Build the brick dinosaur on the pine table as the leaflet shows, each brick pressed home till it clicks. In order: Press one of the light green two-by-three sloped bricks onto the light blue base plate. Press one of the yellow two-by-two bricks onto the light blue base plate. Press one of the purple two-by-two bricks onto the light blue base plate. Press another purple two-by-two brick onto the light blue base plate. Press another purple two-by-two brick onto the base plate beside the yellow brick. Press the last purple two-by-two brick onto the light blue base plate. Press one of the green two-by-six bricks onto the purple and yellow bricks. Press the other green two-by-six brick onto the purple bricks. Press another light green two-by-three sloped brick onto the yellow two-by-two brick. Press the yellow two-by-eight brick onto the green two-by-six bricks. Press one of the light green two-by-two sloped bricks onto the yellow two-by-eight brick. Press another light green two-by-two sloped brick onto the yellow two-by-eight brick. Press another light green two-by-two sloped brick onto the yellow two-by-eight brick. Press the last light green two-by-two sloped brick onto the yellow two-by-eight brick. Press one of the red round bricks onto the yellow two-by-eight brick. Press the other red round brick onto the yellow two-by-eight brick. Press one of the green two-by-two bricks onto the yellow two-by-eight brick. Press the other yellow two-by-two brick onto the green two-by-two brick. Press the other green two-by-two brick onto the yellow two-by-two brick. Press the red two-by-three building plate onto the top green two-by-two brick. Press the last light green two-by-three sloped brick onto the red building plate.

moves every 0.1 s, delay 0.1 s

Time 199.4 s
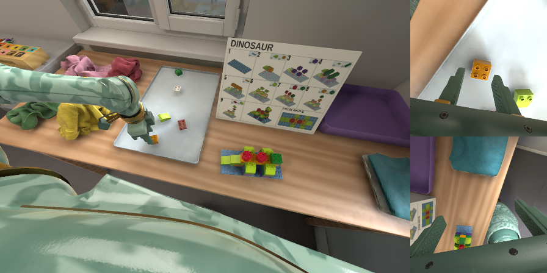C562 R636541268500600500526500403110e629516202 L443616312500600500476500597044e376540295

hold
hold
hold
hold
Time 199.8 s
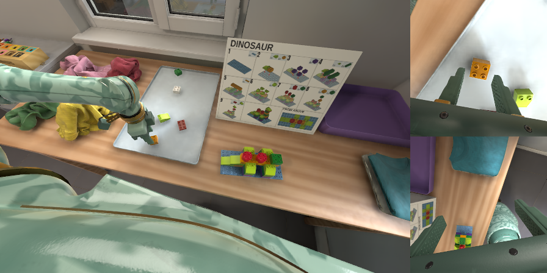C562 R636541268500600500526500403110e629516202 L443616312500600500476500597044e376540295

hold
L500504500
L500509500
L499513500500499500500
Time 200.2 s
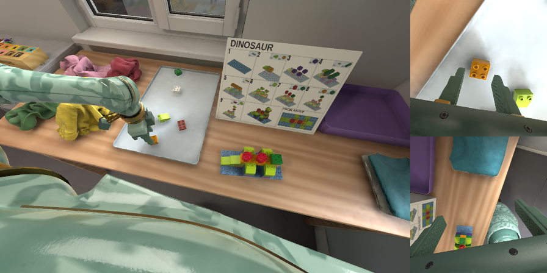C562 R636541268500600500526500403110e629516202 L443617312500600500476500597044e376540295

L499514500
L500511500
L500507500
L500504500
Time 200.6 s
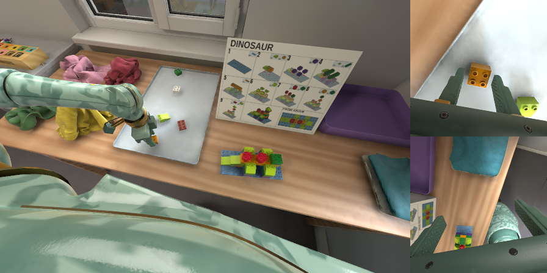C562 R636541268500600500526500403110e629516202 L443623312500600500475500597044e377542296

hold
hold
L500499499500500500460
L500499499500500500460
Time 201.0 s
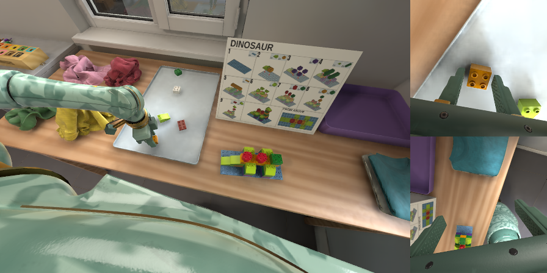C562 R636541268500600500526500403110e629516202 L443623312500600500475500597044e377542296

L499500500500500500460
L499500500500500500490
L500500500500500500490
L500500500500500500490
